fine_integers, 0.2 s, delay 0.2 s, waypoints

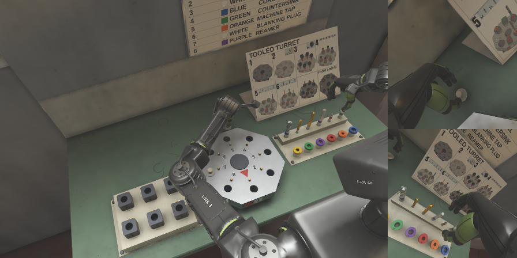R 432 -308 200, 0 0 -100, 100 0 0, 48, tips 15 15 124, 24 78 125, 6 78 125, -10 40 66, -22 39 59. L 633 26 56, 0 0 -100, -96 27 0, 36, tips 15 -21 124, 24 -72 125, 6 -72 126, -10 -40 66, -21 -39 59. Base. Camera -42 339 929, 61 -15 -78, -34 -93 -10
43235,-30849,19977,-22194,-22190,32,4798,1502,1494,12392,2360,7788,12521,597,7796,12483,-1009,4025,6641,-2163,3911,5933,63301,2582,5566,18980,-25020,34,3558,1486,-2144,12419,2423,-7196,12504,620,-7207,12564,-967,-4007,6585,-2098,-3948,5928,0,0,0

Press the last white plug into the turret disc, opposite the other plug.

43253,-30862,19962,-22202,-22197,42,4801,1509,1509,12437,2358,7813,12544,599,7845,12537,-1023,3984,6601,-2081,3866,5942,63116,2824,3517,19014,-25019,-21,3546,1470,-2149,12418,2414,-7149,12499,625,-7295,12520,-974,-4004,6575,-2072,-3945,5923,-46,-1,-3
